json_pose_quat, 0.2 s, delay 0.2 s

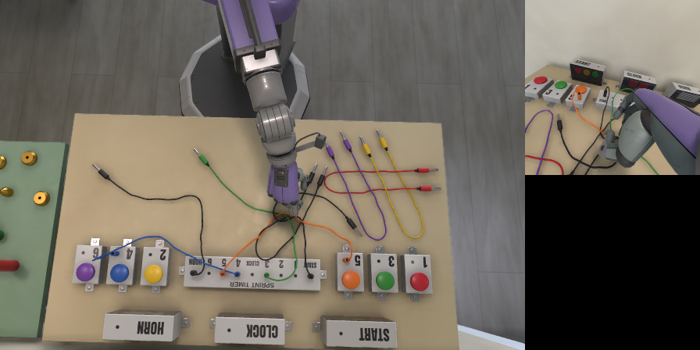R 523 414 167, -12 40 -91, 98 17 -6, 8, tips 18 29 104, 18 67 105, 6 36 87, -9 32 79, -18 32 70. Base. Camera 718 388 1120, -21 -9 -97, -38 92 0
{"arm": {"position": [0.523, 0.414, 0.167], "rotation": [0.180, -0.635, -0.742, -0.116], "gripper": 0.008, "thumb": [0.018, 0.029, 0.104], "index": [0.018, 0.067, 0.105], "middle": [0.006, 0.036, 0.087], "ring": [-0.009, 0.032, 0.079], "little": [-0.018, 0.032, 0.070]}, "base": [0.000, 0.000, 0.000]}

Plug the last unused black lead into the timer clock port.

{"arm": {"position": [0.454, 0.427, 0.152], "rotation": [0.163, -0.454, -0.876, -0.022], "thumb": [0.018, 0.028, 0.104], "middle": [0.006, 0.036, 0.086], "ring": [-0.009, 0.031, 0.077], "little": [-0.017, 0.032, 0.071]}}
